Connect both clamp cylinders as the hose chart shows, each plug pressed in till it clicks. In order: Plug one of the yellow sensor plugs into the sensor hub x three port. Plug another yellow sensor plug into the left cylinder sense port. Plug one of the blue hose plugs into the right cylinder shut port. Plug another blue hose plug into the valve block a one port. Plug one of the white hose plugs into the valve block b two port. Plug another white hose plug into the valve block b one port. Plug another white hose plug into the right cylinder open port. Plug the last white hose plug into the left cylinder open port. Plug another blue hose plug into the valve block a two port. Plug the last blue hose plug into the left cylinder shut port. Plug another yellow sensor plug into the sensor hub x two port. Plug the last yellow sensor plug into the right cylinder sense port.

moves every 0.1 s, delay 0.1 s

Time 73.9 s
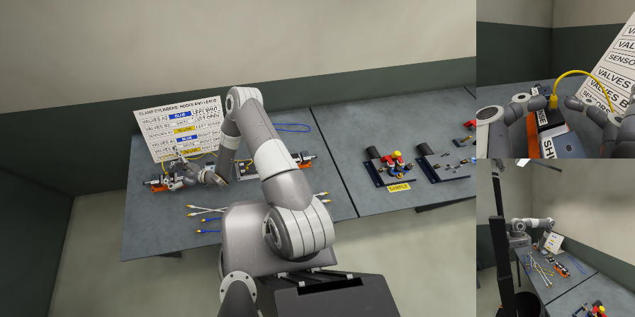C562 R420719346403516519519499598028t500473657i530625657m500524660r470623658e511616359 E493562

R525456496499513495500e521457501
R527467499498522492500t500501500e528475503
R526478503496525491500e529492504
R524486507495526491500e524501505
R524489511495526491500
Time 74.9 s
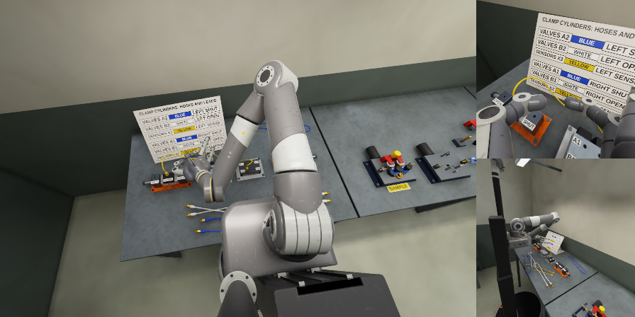C562 R447695353446545571579499561027t500474658i530624657m500524660r470624657e534601362 E493562

R536497530489531495500
R537498533489531496500
R538499534488531497500e518487497
R538499534487531499500e524488497
R538500535487531501500e524489496
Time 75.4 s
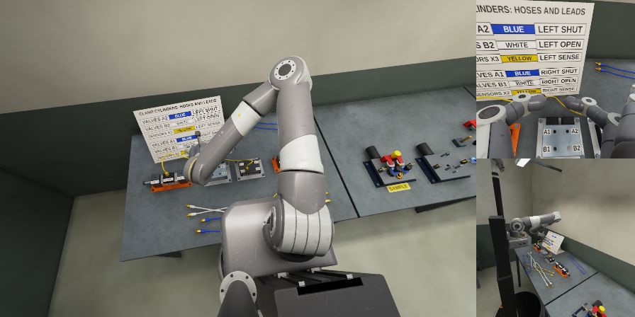C562 R470694371498565576600498505027t500474658i530624657m500524660r470624657e545597362 E493562

R537501536488530502500e522492495
R535502536489530503500e523497496
R534502536489530504500e523502497
R533503535489529506500e521504497
R532504534490529507500e521505497
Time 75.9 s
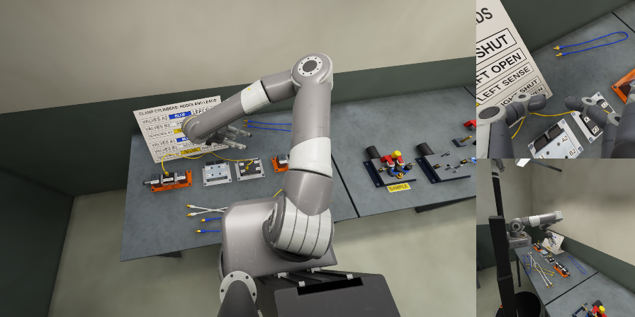C562 R491695390531581550586498450027t500474658i530624657m500524660r470624657e558594359 E493562

R530505533491529508500e520508497
R528507532493529509500e516510498
R526508531494529510500e515511498
R523508530495529511500e515514498
R520510528496529512500e514515498
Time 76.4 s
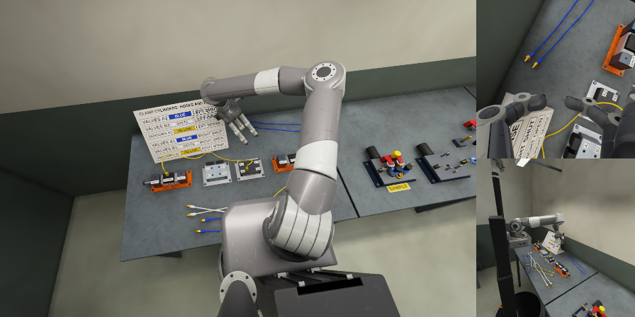C562 R506698405536591519551498414027t500474658i530624657m500524660r470624657e568599358 E493562

R519511527498529512500e514517498
R518512526499529512500
R516514525500528512500
R514515524502528512500
R511516522504529512500e518518494
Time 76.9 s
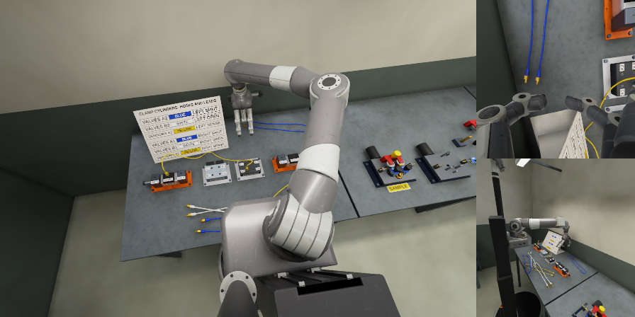C562 R517705421515599496492497400027t500474658i530624657m500524660r470624657e574608357 E493562

R510517521505529512500e519518493
R508519521506528512500e519517492
R506521521508528511500e519516493
R505524521509529510500
R504530520508525508500
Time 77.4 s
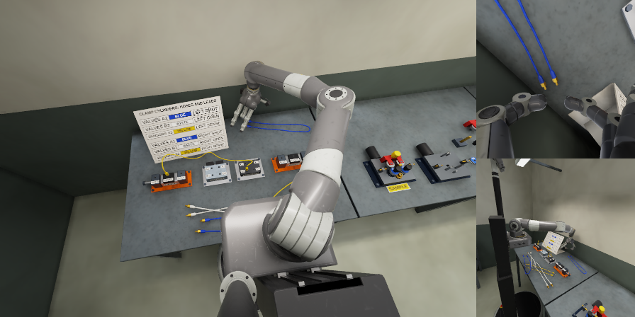C562 R522714432494600501445498417027t500474658i530624657m500524660r470624657e582617354 E493562

R502533519507515505500e501522498
R500532515504507503500e495524500
R498525509502502501500e493520501
R498516504502500500500e496512500
R499507501
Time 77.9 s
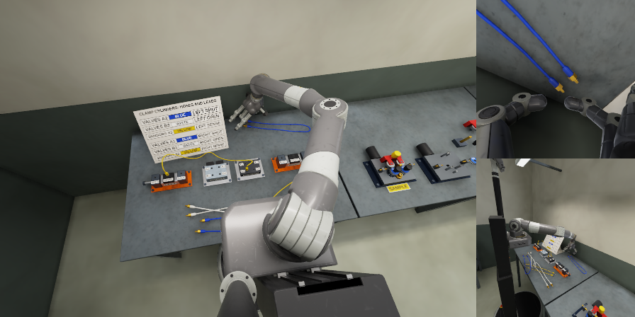C562 R523731443486598514421498439027t500474658i530624657m500524660r470624657e581628354 E493562

hold
hold
hold
R499511500500499500500t500497500m500503500
R498521501500498500500
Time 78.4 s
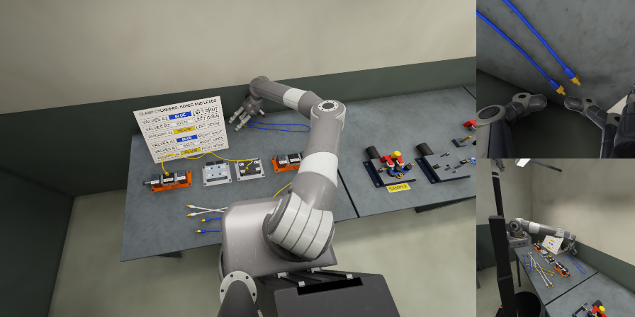C562 R523733443486598515421499439027t500474658i530624657m500524660r470624657e581630354 E493562

R498521500t500497500
R499515500
R500510499
R501508499
R501506500
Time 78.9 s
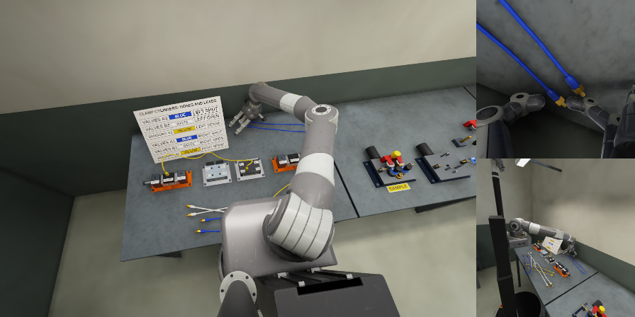C562 R523742443486598515422498437033t500471658i530624657m500527660r470624657e577636354 E493562

R500505500
hold
R500501500
Rm500501500
hold
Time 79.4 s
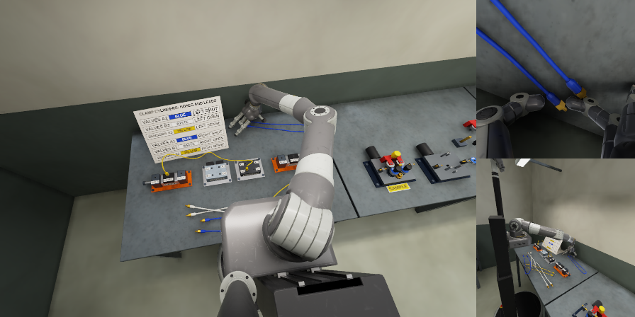C562 R523744443486598515422498437033t500471658i530624657m500527660r470624657e577637354 E493562

hold
Rt500505500m500496500
Rm500495500
Rm500495500
Rt500503500m500495500
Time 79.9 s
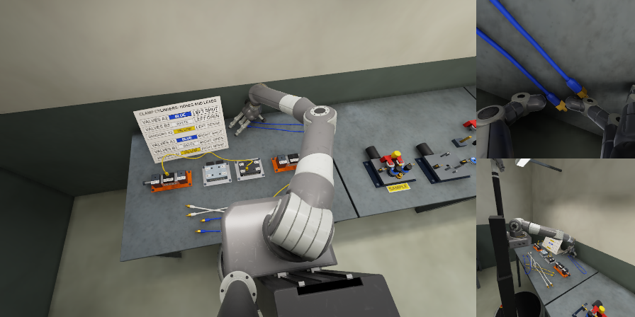C562 R523744443486598515422498437028t500473658i530624657m500525660r470624657e577637354 E493562

Rt500502500m500495500
Rt500503500m500495500
Rt500500499m500497498r500500501
Rt500501499i500498502m500496498r500498502
Rt500503499i500497503m500495498r500495504
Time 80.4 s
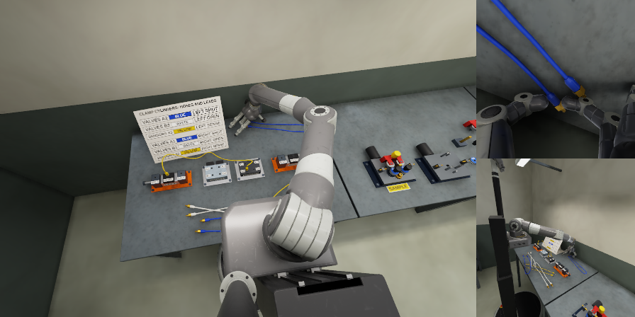C562 R523744443486598515422498437020t500476658i530624657m500520660r470625657e577637354 E493562

Ri500496503m500497499r500493506
Rt500504499i500496503m500497499r500494505
Rt500504499i500495504m500496499r500495504
Ri500492506m500495499r500494505
Rt500504499m500494499r500494504
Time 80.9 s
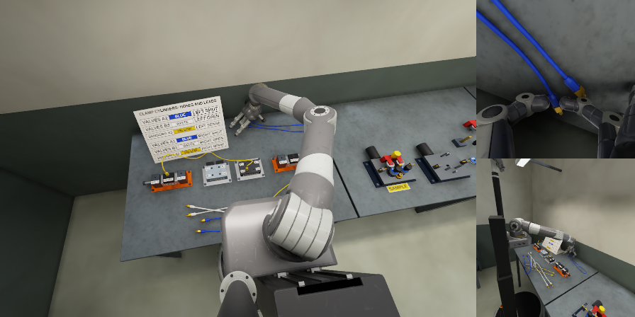C562 R523744443486598515422498437014t500479657i530622659m500516659r470617663e577637354 E493562

Rt500505498m500494498
Rt500505498i500492506m500493497
Rt500506498m500492497r500498501
Rt500506498m500491496r500498502
Rt500506498i500492506m500490496r500497502
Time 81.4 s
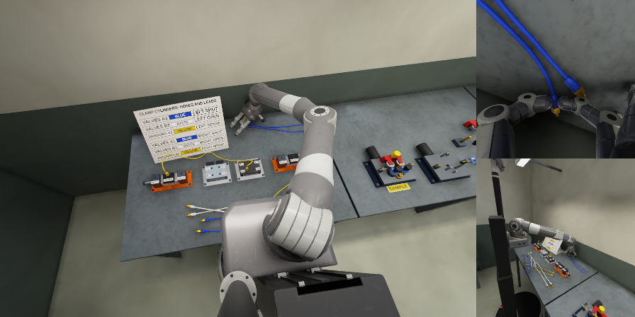C562 R523744443485598514422498437008t500482656i530620661m500513659r470611667e577637354 E493562

Rt500507497m500489494r500497502
Rt500508497m500488494r500497502
Rm500487493r500497501
Rt500509496m500486492r500497502
Ri500492506m500484491r500497502
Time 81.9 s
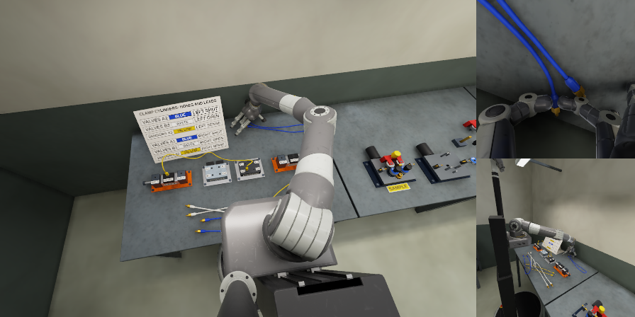C562 R523744443485598514422497437007t500483657i530619661m500513660r470606670e577637354 E493562

R501496499
R502485495t500510495m500483490r500497502
R504470490500500498500i500492505m500482489e518477496
R505454483499499498500t500509496i500492505m500484491r500497502e522466495
R509448476495497494500t500509495i500492505m500483490r500497501e516459497
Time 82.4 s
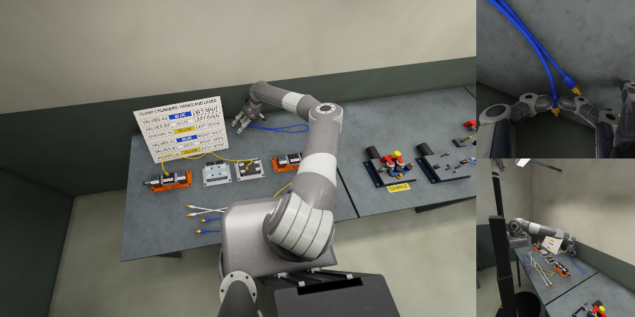C562 R523740441486598515422498437006t500484657i530612667m500513660r470603673e581631353 E493562

R515451470489494488500t500511494i500492505m500481488
R518459465484492483500i500492505m500479487r500498501
R521465461482491479500t500513493i500492504r500496502
R525475456482492478500e479469507
R528482453483493478500r500497501e482475505
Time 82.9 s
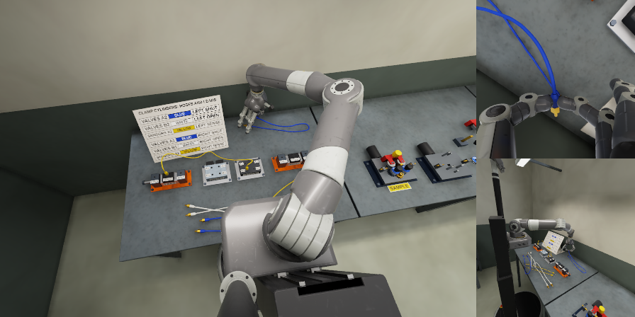C562 R531714426506600498429503430006t500484657i530600674m500513660r470599674e582606353 E493562

R530488451484493478500t500512493i500498501m500479486r500498501e482477504
R529492450485493478500e481481504
R529494450486494477500e480484504
R530496450486494476500e476489506
R530498451487494475500e470492508
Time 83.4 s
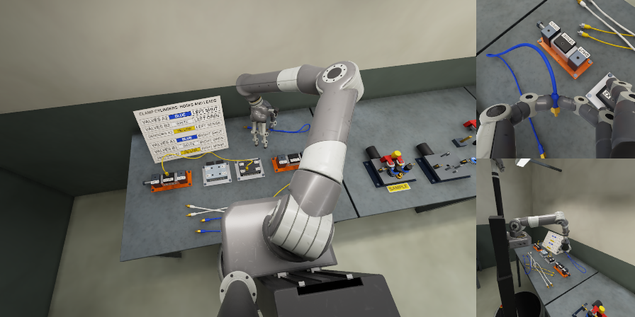C562 R550707396549583475443509418005t500484657i530595676m500513661r470595677e575596355 E493562

R527499454487493472500e459500512
R522500461488494470500e449510515
R517504469489494470500e442523516
R513511479491495474500e446531513
R507522488494497482500e460538509
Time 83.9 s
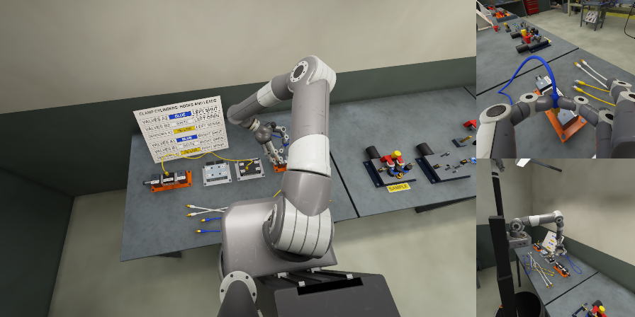C562 R564706373585542469460515410005t500484657i530595676m500513661r470595677e554597361 E493562

R503526494497498490500e478535505
R501523497t500510494i500499500m500480487r500499500
R501515499t500511494m500479486
Rt500512494m500478486
Rt500511494m500480487
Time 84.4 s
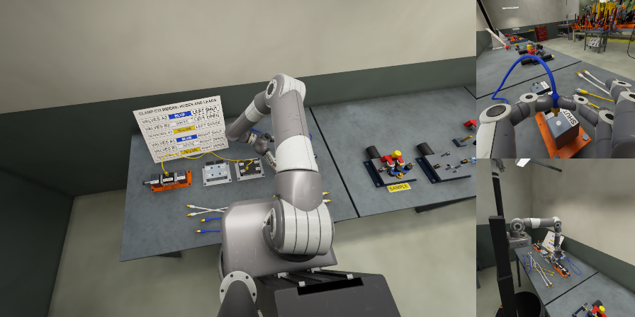C562 R567716369592524470466516408005t500484657i530594676m500513661r470594677e542612364 E493562

Rt500507497i500499501m500485491r500499500
Rt500505498m500489493
Ri500499500
Rr500501500
Ri500501499
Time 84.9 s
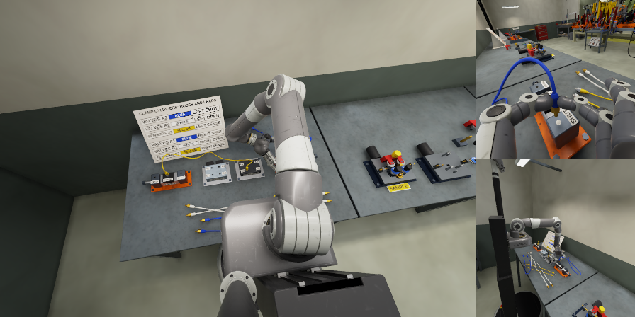C562 R567716369592525470466516407006t500483658i530593677m500513661r470592677e542612364 E493562

R500501500
R499502500499500500500
R498504500497500501500
R497505500497500501500
R498505500497500501500t500506497i500501500m500488493r500501499
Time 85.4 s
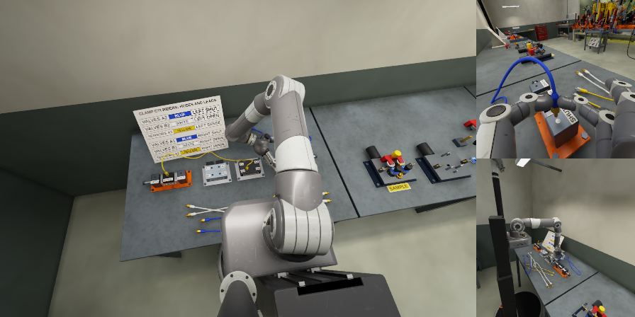C562 R566717369592525470466514407006t500483658i530594676m500513661r470594677e542613364 E493562

R498505500m500489493
R499505500
R500505500
R500505500
R499503501
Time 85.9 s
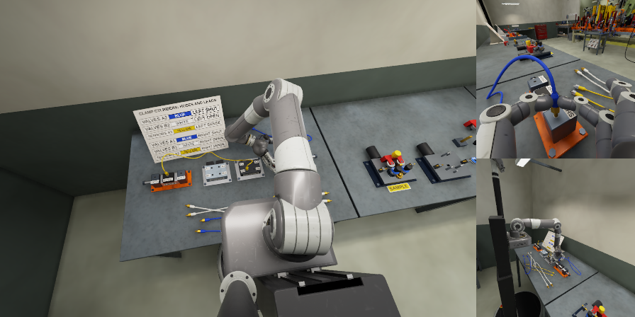C562 R565720369592525469465511407006t500483658i530595676m500513661r470594676e541617364 E493562

R497502501m500488492e500504500
R495503502t500507496m500485491e499505500
R494503502t500509495m500483489
R495504501t500510495m500481488
R498505501t500511494m500479486
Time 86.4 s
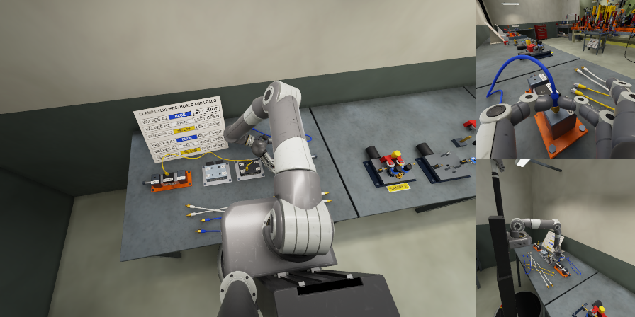C562 R564722370592525469465511407006t500484658i530595676m500513661r470595676e540619364 E493562

R500505501t500512493m500478484
R500506501
R499508501
R499508502
R500509501m500478486
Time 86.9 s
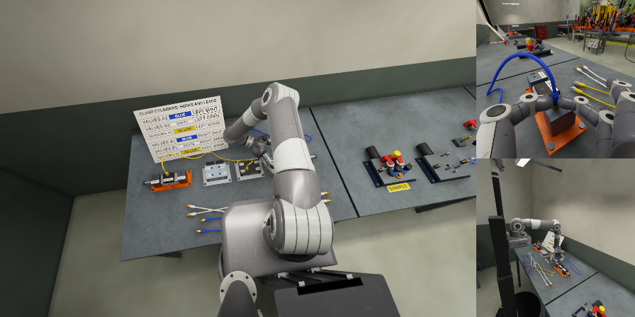C562 R564724370592525469466511407006t500484658i530595676m500513661r470595676e540620364 E493562

R500509501
R499510501
R499513501
R500501502500500500500
hold
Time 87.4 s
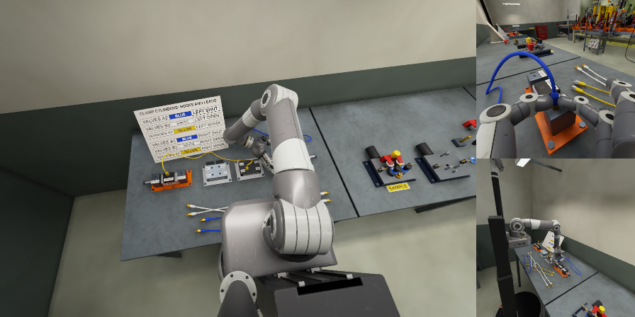C562 R564725371592524469466511407006t500484658i530595676m500513661r470595676e539622365 E493562

hold
hold
hold
hold
R499502500501501500500t500510494m500482489
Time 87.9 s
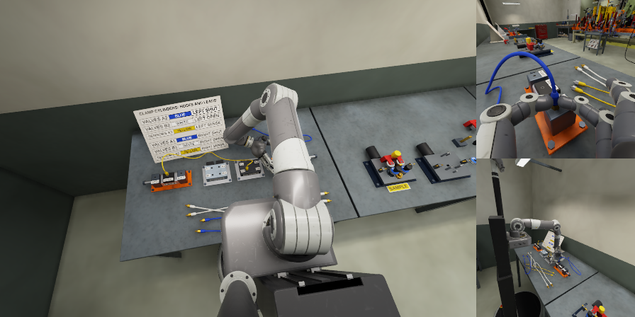C562 R564724370592524469466510407006t500484658i530595676m500513661r470595676e539621364 E493562

Rt500504498m500493496
Rt500499500m500501500
Rt500498500m500502500
Rt500496500m500504500
R498501500t500495500m500505500
R490495502t500490500i500514493m500512500r500513493
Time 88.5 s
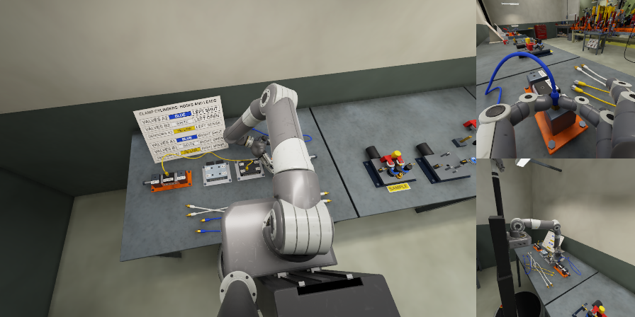C562 R564724370592524468465511407009t500482658i530595676m500514661r470595676e539621364 E493562

R482486505t500493500i500520489r500517491e489489501
R477470507i500519488m500506499r500521487
R476457510501500501500i500515489m500501499r500517488e488463498
R479453514502500507500i500511491r500513491e505455497
R484456517503500513500i500508494r500507495e522452495
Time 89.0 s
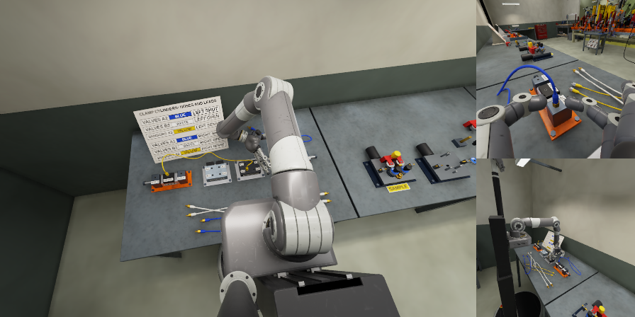C562 R554713373592526469465511407027t500474658i530616664m500525660r470616663e533611363 E493562

R487464523505501518500i500505496r500504497
R487473530507501523500
R485482538508501526500e548476490
R484489544509501528500i500502498e550491491
R484497548509501529500e549504492
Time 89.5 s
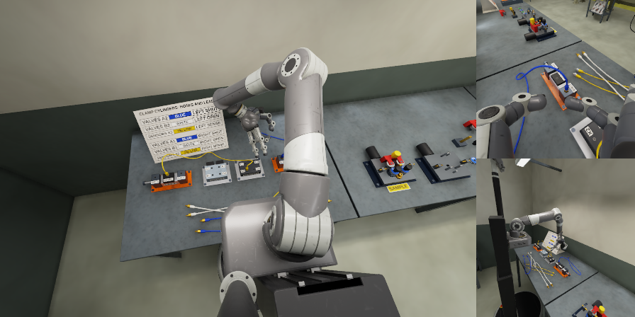C562 R545696388575560474462508408028t500473658i530623659m500525660r470625657e552590359 E493562

R484505548510501529500e547514493
R484513546511501530500e547522492
R485520543512502530500e547531491
R487529538512502530500e547540489
R489537534513502529500e545548487
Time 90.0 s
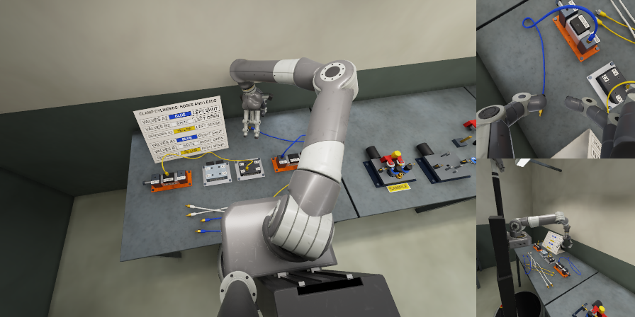C562 R535700413532594487456502410028t500473658i530623659m500525660r470625657e575598355 E493562

R490545529513502528500e543556483
R491550524512502525500e536558480
R494548516509501517500e520550486
R497543508505501509500e507538492
R498533502e501525496
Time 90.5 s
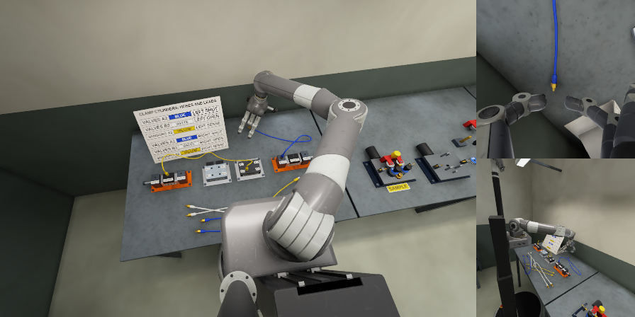C562 R529723428488599505452499412028t500474658i530623659m500524660r470625657e591626348 E493562

R499523500
R500512499
hold
R500501500
hold
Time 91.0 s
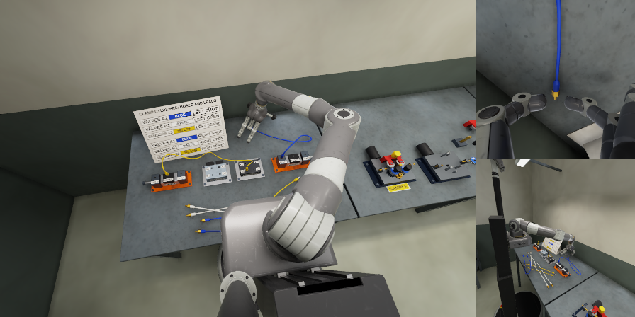C562 R529733429486599507452499412028t500474658i530623659m500524660r470625657e591633347 E493562

R499502500
R499511499500501500500
R498520498500502500500
R498521498
R499515500
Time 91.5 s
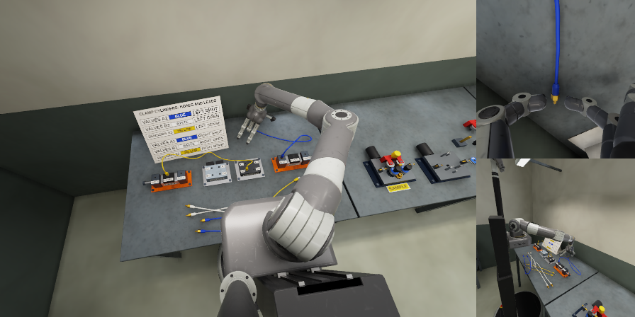C562 R528738429486599507451499413028t500474658i530623659m500524660r470625657e590635348 E493562

R501510500
R500508500e500509497
R499506500e500509497
R500505500e499503500
Ri500502498
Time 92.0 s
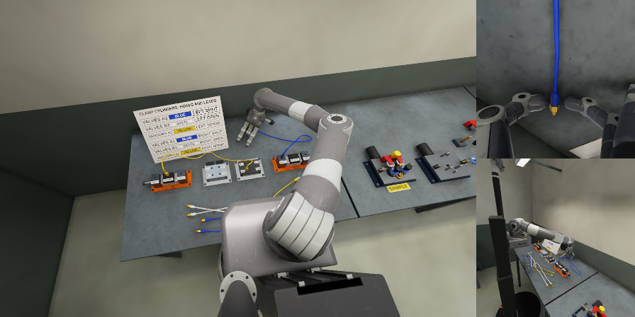C562 R528744429485599507450499413028t500474658i530623659m500524660r470625657e589640347 E493562

Ri500502498
hold
Ri500503497
Rt500504500i500502498m500496500
Rm500495500
Ri500501499
Rt500503500m500496500
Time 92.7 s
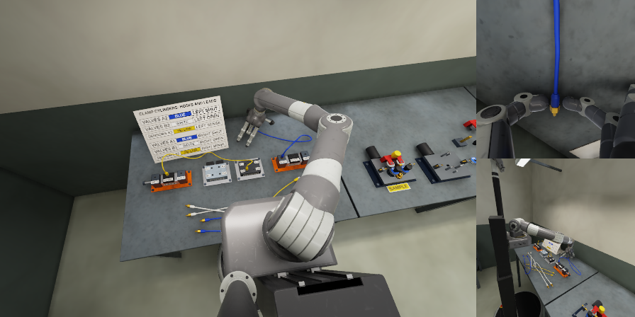C562 R528744429485599507450499413021t500477657i530623658m500521660r470625657e589639348 E493562

Rm500496501
Rt500503501m500496501
Rt500503500m500495500
Rt500504500m500495500
Rt500504500m500495500
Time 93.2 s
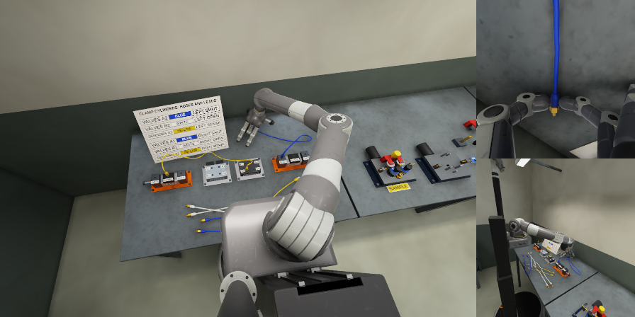C562 R528744429485599507450499413011t500480658i530623658m500515660r470625657e588639348 E493562

Rt500501499m500497498
Rt500505497i500498501m500490494r500496503
Rt500509494i500494505m500483489r500493506
Rt500511494i500491507m500482489r500493506
Rt500512494i500490508m500481490r500492506
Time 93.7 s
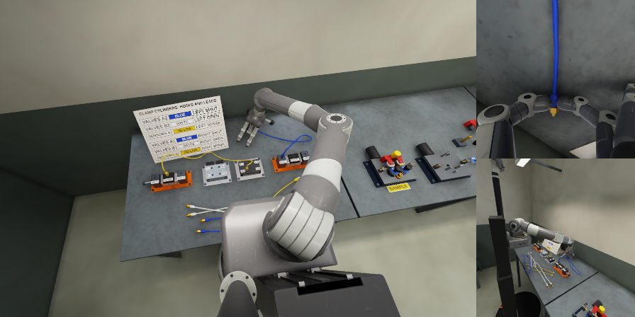C562 R528744429485599506450498413007t500482657i530621660m500512658r470620661e588639348 E493562

Ri500489508r500492506
Rt500512494i500490508r500492506
Ri500490507m500482489r500492505
R501501502i500491507r500492505
R501492501
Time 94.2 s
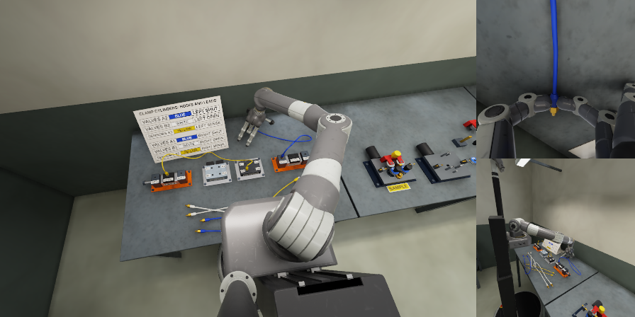C562 R528744429485599505450497413006t500482657i530618663m500511659r470609669e588639348 E493562

R500479500t500512493i500492506r500493504
R498461497502499499500i500494504e512475498
R495448493500496498500e510468499
R492444489498489494500r500497501e500462505
R487446486496481490500e488460511
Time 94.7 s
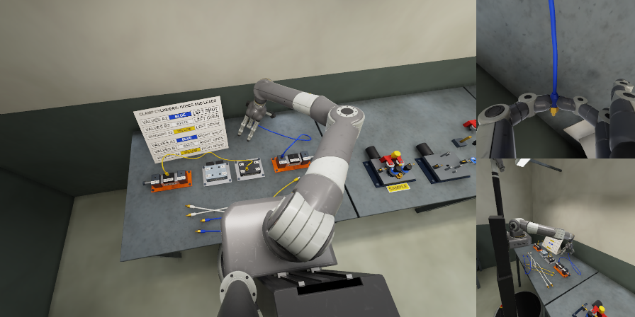C562 R527726427487599506454500411006t500482657i530605672m500511659r470600674e592630348 E493562

R484452483495476487500r500497501
R483457481496474485500r500496501
R482463480497473485500e473466512
R481469480498473485500e474474510
R480474479500473484500e474474508
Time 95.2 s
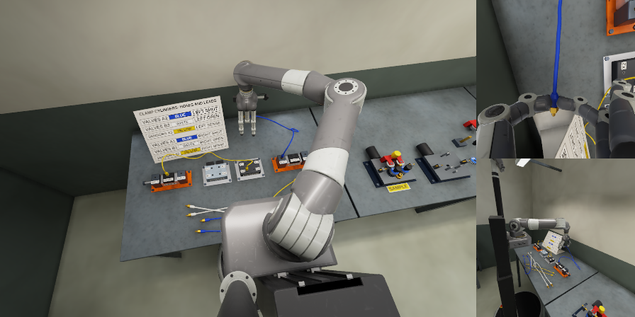C562 R519702417511599501499501400006t500482657i530604673m500511659r470594676e584608353 E493562

R478478477502474484500e473474507
R476483476503474485500e474479506
R475487476505473485500e475481505
R474490475506473486500e474485505
R474493473507474487500e475487504
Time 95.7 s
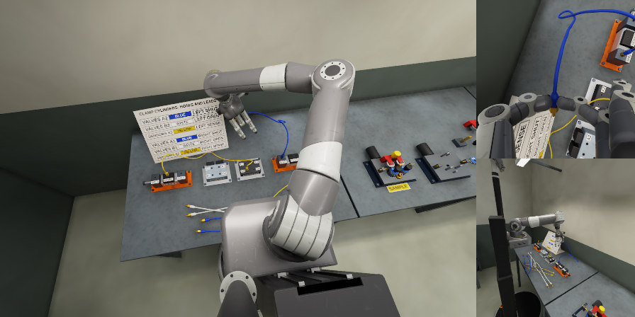C562 R508693406533593517544501410006t500482657i530604673m500511659r470594676e571596356 E493562

R474496473509474488500e475489504
R474498474511474489500e475492504
R474501473511474491500e476496504
R475504473512474492500e476499504
R477506473513474493500e477502504
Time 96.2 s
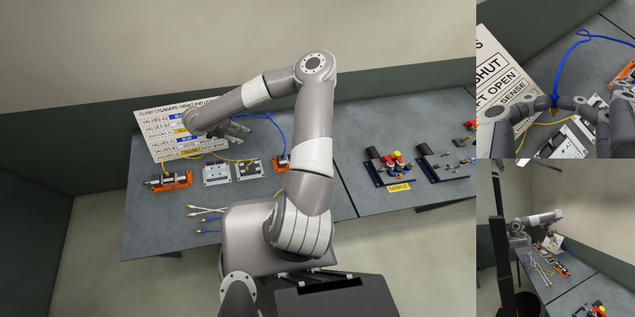C562 R492691391533577554585500448006t500482657i530604673m500511659r470594676e558591359 E493562

R478507474513474495500e478507504
R479509475514474496500e479512505
R482512475515474497500e481517506
R484515475515473499500e486521506
R485517476514473501500e489525505
